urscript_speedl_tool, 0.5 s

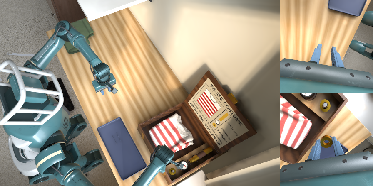R 146 1148 187, -2 100 1, -16 0 -99, 33. L -124 1120 553, 1 100 0, -88 1 -48, 28. Base. Camera 1284, 5 90 44, 100 -5 0

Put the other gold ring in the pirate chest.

speedl(in_tool([0.152, 0.026, 0.027, 0.01, 0.02, 0.22]), a=5) # right
rq_move(191) # right
speedl(in_tool([0.000, 0.000, 0.000, 0.00, 0.00, 0.00]), a=5) # left
rq_move(191) # left
set_base([0.000, 0.000, 0.000])
